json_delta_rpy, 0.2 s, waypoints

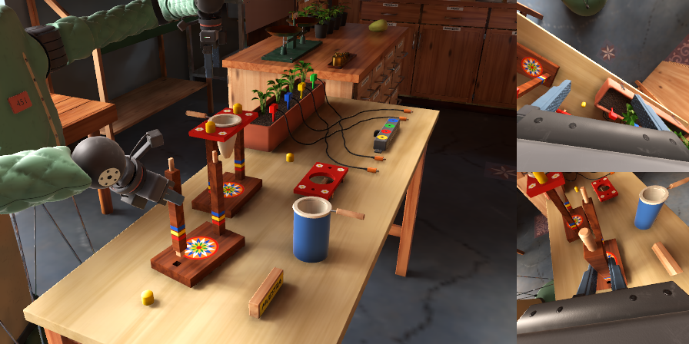R 605 -321 196, 37 64 -67, 86 -51 0, 21. L 577 321 283, 0 0 -100, 0 100 0, 110. Base. Camera 870 -1169 697, -9 88 -46, 100 10 -1

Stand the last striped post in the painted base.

{"right": {"position": {"x": -9.6, "y": -4.0, "z": -12.5}, "rotation": {"roll": 0.0, "pitch": 0.2, "yaw": 0.1}, "grip": 0.00}, "left": {"position": {"x": 0.4, "y": 0.2, "z": -0.3}}}
